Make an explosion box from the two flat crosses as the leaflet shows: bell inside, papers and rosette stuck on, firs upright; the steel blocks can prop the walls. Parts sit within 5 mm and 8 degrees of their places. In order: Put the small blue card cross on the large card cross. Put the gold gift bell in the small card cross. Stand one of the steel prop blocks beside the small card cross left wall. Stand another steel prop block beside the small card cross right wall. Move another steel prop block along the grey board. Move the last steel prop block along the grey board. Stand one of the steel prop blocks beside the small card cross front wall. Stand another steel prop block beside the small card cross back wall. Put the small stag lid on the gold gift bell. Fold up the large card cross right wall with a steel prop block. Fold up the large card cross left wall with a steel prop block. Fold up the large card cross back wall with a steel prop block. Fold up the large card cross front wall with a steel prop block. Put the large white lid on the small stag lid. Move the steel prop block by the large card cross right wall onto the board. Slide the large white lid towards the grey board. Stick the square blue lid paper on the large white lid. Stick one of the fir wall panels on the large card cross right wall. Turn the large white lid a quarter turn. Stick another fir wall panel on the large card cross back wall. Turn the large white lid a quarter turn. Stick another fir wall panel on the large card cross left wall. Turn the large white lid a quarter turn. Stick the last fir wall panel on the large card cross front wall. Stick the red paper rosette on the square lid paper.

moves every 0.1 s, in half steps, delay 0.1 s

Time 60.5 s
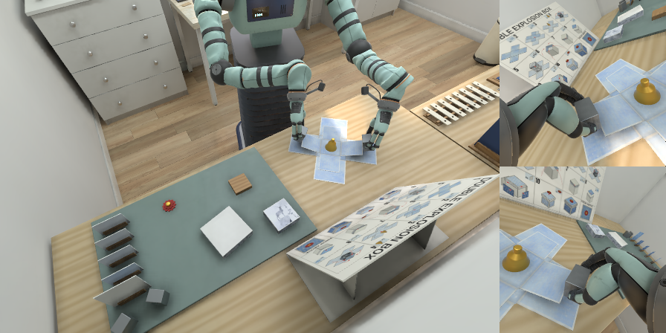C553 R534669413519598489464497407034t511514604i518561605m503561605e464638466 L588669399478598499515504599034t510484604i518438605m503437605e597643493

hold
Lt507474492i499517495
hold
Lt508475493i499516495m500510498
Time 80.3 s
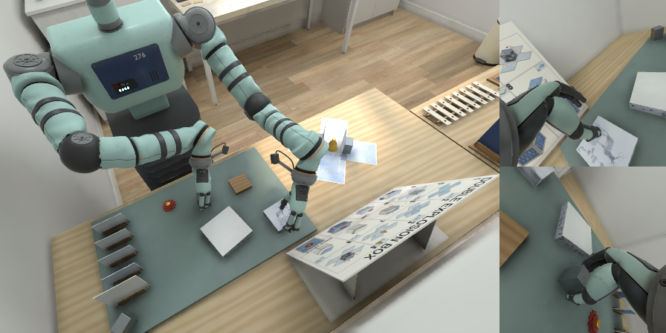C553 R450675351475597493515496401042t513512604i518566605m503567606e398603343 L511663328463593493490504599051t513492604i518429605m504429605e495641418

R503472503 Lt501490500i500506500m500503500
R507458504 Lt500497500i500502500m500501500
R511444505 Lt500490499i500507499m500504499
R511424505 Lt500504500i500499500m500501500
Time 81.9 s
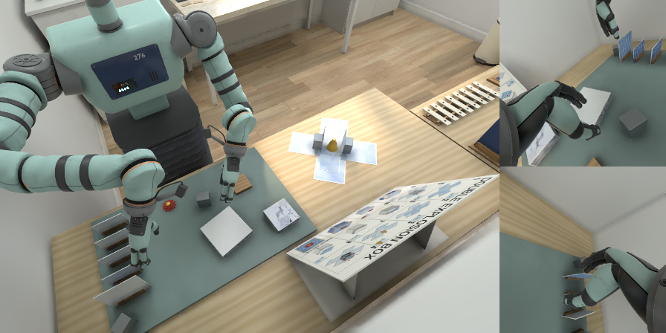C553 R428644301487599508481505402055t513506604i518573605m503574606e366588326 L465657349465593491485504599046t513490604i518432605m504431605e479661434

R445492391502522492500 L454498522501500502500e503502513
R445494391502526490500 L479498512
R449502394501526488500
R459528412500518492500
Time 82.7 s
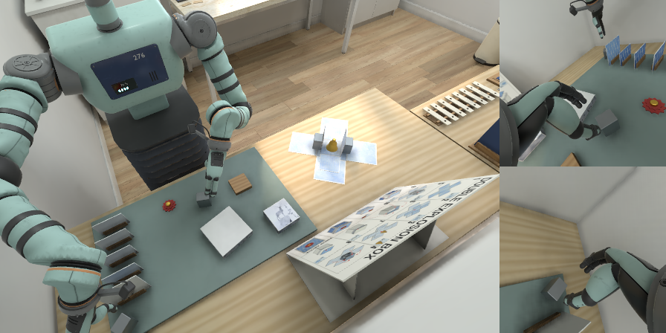C553 R410654264498599513459511410055t513506604i518573605m503574606e361597325 L457657353464593491485503599046t513490604i518432605m504431605e478663438

hold
hold
hold
hold
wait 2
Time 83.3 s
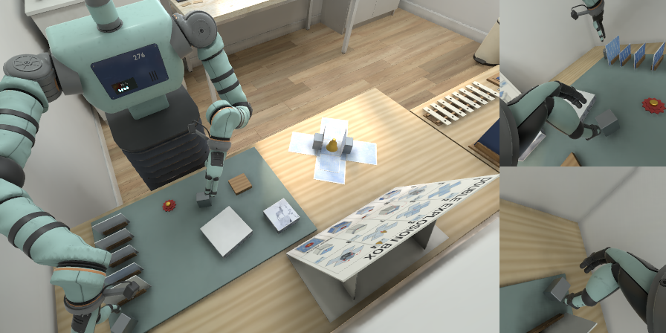C553 R411656264498599512459510409055t513506604i518573605m503574606e361599326 L457657353464593491485503599046t513490604i518432605m504431605e478663438

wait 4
R497514505 L494514501
R496534507500502500500 L486532499
R496550509 L482546498
R495556511500502500500 L478552497498498500500e488512524
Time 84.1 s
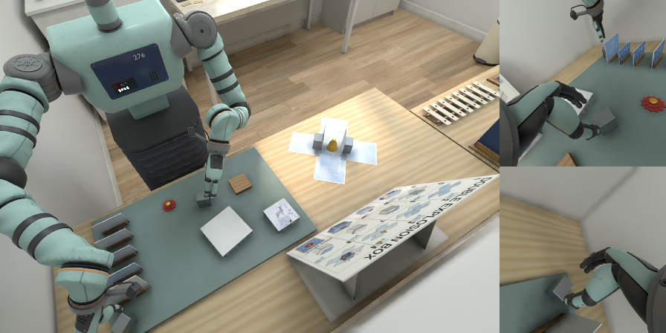C553 R410660265499599512458511410055t513506604i518573605m503574606e361601326 L455661353464593492485503599046t513490604i518432605m504431605e477664439

R497550512500502500500 L480548497e505504522
R498540510 L486538499e505502515
R500530508 L490526500500500502500
R499520506 L490518500
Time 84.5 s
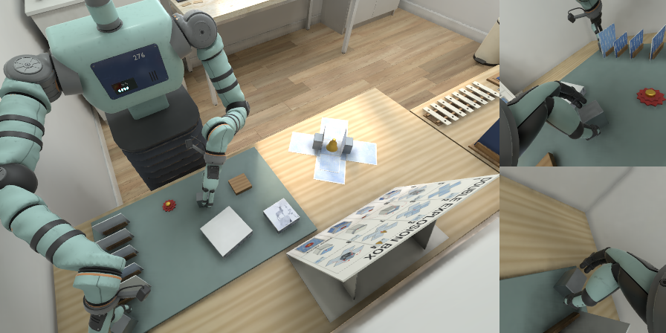C553 R410671266498599513457511410055t513506604i518573605m503574606e362607327 L451672352464593491484504599046t513490604i518432605m504431605e476665444

R497508503
hold
L499498504
hold
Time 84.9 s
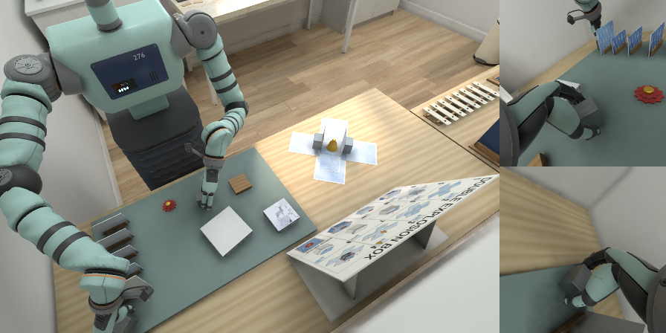C553 R410675267498599512457511410055t513506604i518573605m503574606e363609327 L450674351463593491484504599046t513490604i518432605m504431605e475666445

hold
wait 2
L502496500
hold
hold
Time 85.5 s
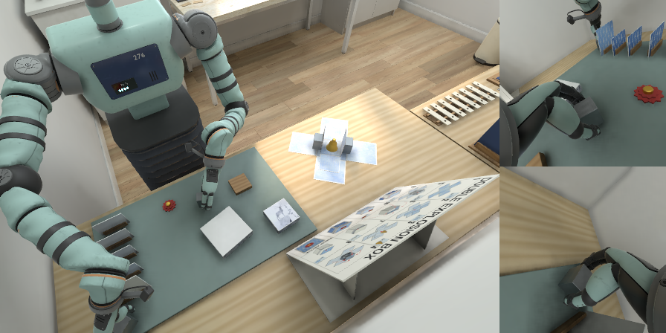C553 R410675267499599512457511410055t513506604i518573605m503574606e363609327 L450674351463593491484504599046t513490604i518432605m504431605e475666445

L500498502
hold
Rt500507500i500494500m500494500 Lt500494500i500506500m500506500
Rt500512500i500488500m500489500 Lt500488500i500511500m500511500
Rt500513500i500487500m500488500 Lt500488500i500512500m500512500
Rt500502500i500499500m500499500 Li500506500
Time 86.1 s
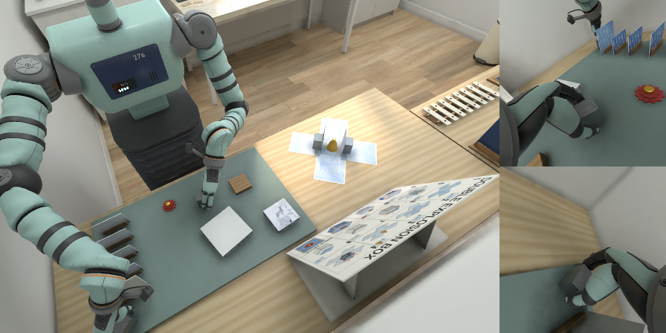C553 R410675267499599512457511410046t513510605i518568605m503569606e363609327 L450675351463593491484504599037t513486604i518436606m504436605e475666445

Rt501509498i500495499m500499499 Lt500495499i500504499m500502499
Rt502520496i500489498m500496498 Lt501485496i500510497m500504498
Rt502526492i499484496m500492497 Lt502476492i499516495m500507497
R500496502t502525493 Lt502476492i499516495m500508497
Rt502527492i499482496m500490498 Lt502474491i499518494m500511497
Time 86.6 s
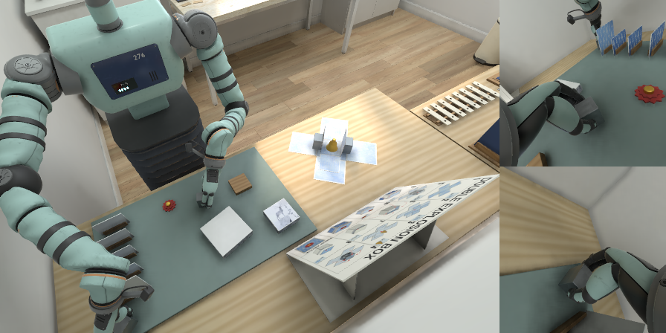C553 R410675267499599512457511410035t513516604i518564605m503564605e363609327 L450675351463593491484504599025t513479604i518442605m504441605e475666445

Li500519494
Lt503475491
Rm501491498
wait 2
R503486505
R510474509
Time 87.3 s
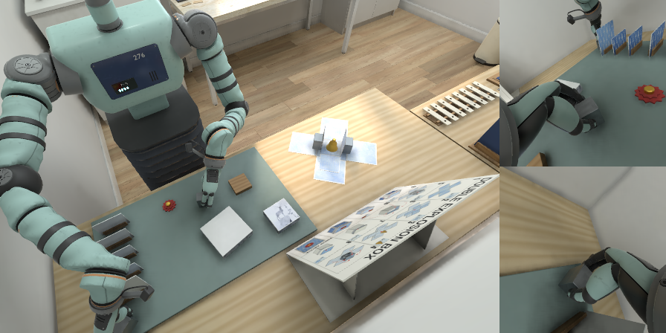C553 R410675267498599512457510410035t512516604i517563605m503563605e363609327 L450675351463593491484504599024t513479604i518443605m503442606e475666445

R534466522
R561460539
R579472549
R588486555
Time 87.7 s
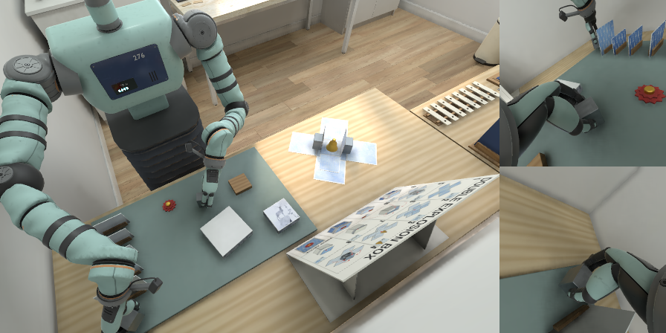C553 R418669271499599512457511410035t512516604i517563605m504564605e366607328 L450675351463593491484504599024t513479604i518443605m503442605e475666445

R581492560500494502500e566498524
R570492561500486500500e545496519
R553494564500476500500e517500508
R537494562500468500500e496500499
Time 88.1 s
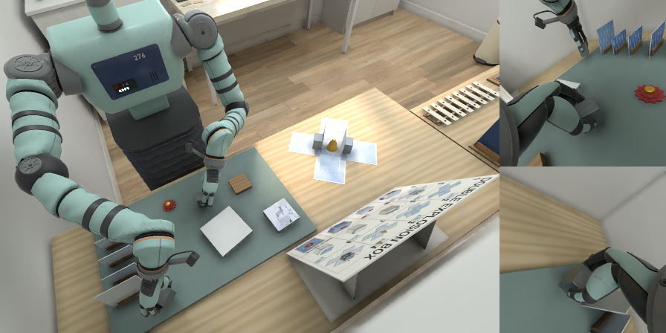C553 R436668283497599512462510408035t512516604i517563605m504564605e379606332 L451675351463593491484504599024t513479604i519443605m503442606e475666445

R526494555500464498500e487500493
R520496548500466498500e489502495
R513510534500480500500e498510501
R507522522e509516506
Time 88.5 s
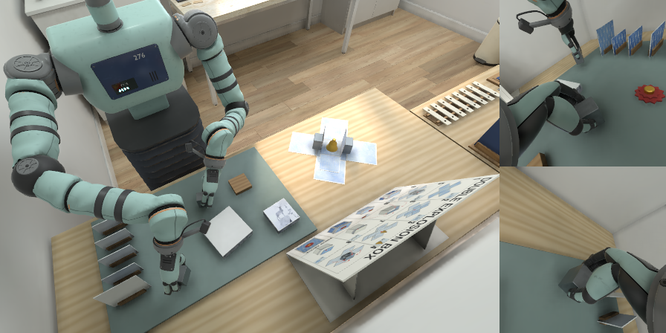C553 R443669294495599511486510401035t512516604i517563605m504564605e376606331 L450675351463593491484504599024t513479604i519443605m503442606e475666445

R502524511e509518506
R499516504e507512506
hold
R500496502500498498500
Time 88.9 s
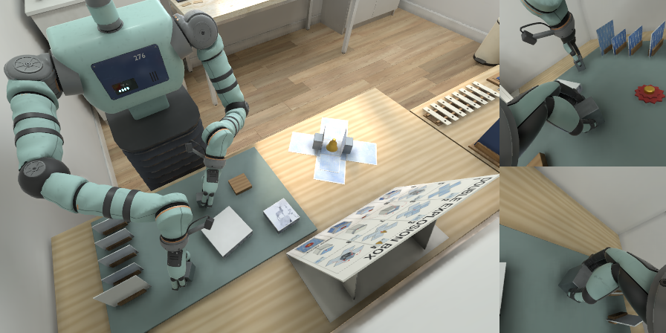C553 R444674297494599511489510401035t512516604i517563605m504564605e378609332 L450675351463593491484504599024t513479604i519443605m503442606e475666445

hold
R500496502500500500500
hold
R500498502t502520495i500486497m500493498
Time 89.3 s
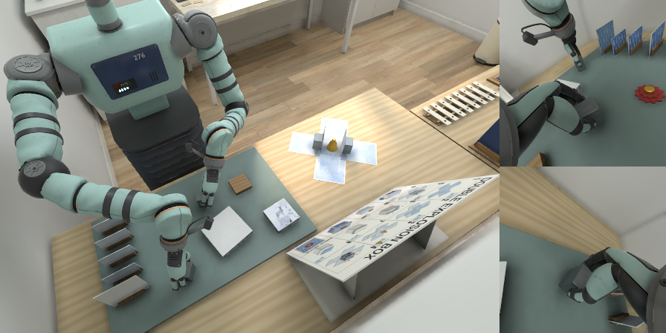C553 R444674297494599511489510401035t512516604i517563605m504564605e377609332 L450675351463593491484504599024t513479604i519443605m503442606e475666445

Rt501507499i500495499m500498499
Rt500499500i500501500m500501500
Rt500499500i500502500m500502500
Rt500499500i500502500m500502500
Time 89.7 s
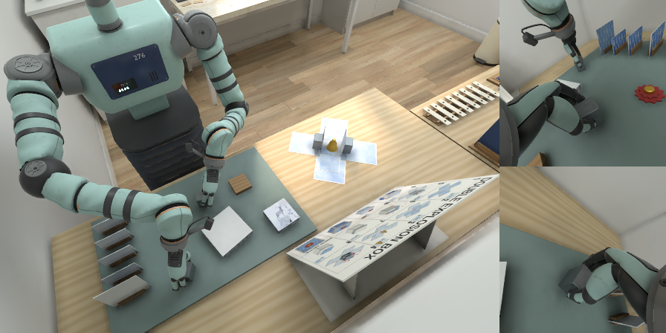C553 R444675297494599511489510401038t512514604i517565605m503565605e378609332 L450675351463593491484504599024t513479604i519443605m503442606e475666445

R497498503t500499500i500502500m500503500
Rt500494500i500505500m500505500
Rt500490500i500509500m500509500
Rt500492500i500507500m500506500
hold
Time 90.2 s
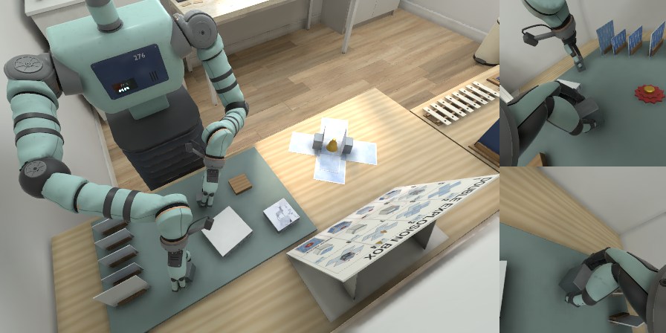C553 R444675297494599511489510401052t512507605i517572605m503572605e377609332 L450675351463593491484504599024t513479604i519443605m503442606e475666445

hold
Rt501500500
hold
R498496501496500491500
R497496503492500482500
R493496503488502473500
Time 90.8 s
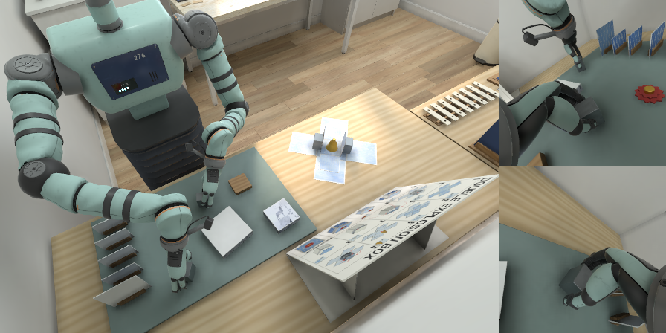C553 R444675297497599510490510401056t513505605i517574605m503573605e376610331 L450675351463593491484504599024t513479604i519443605m503442606e475666445

R491496502486502464500
R493496503485502460500
R493498504484502461500
R495498505488500471500
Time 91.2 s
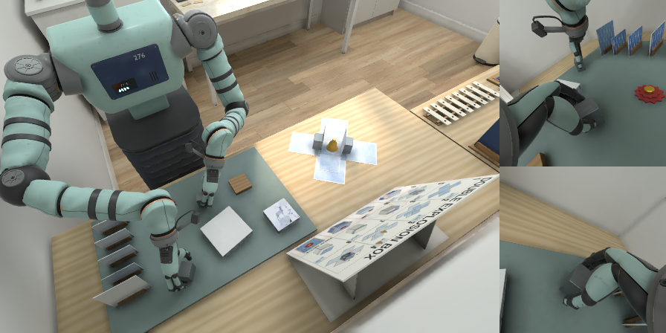C553 R444674297522598499490501401056t513505605i517574605m503573605e364612328 L450675351463593491484504599024t513479604i519443605m503442606e475666445

R497498503492500482500
R498498501496500491500
hold
hold
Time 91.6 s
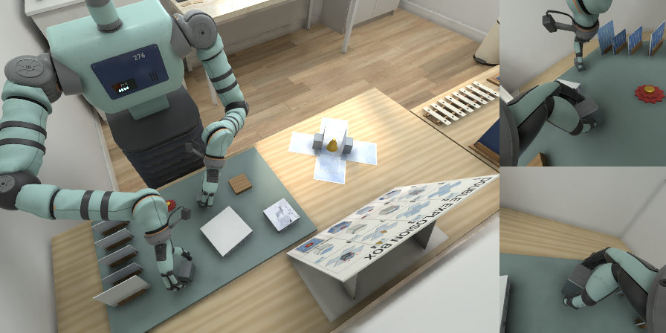C553 R444674297537593493490496401056t513505605i517574605m503573605e358614328 L450675351463593491484504599024t513479604i519443605m503442606e475666445

Rt500503500i500497500m500497500
Rt500508500i500492500m500492500
Rt500512500i500488500m500488500
Rt500511500i500488500m500488500
Rt500502500i500499500m500499500
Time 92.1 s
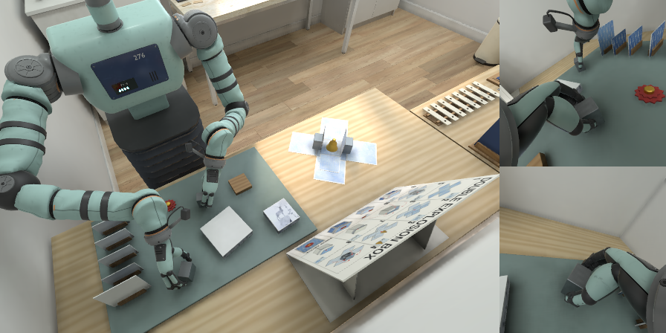C553 R443675297537593493490497401043t513511605i517567605m503567605e358614328 L450675351463593491484504599024t513479604i519443605m503442606e475666445

Rt500509498i500496499m500499499
Rt501520495i500489497m500496498
Rt502526493i500484496m500493498
R500496502
Rt502527493i499482496m501490498
hold
hold
Rt503527492
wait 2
Re499514506
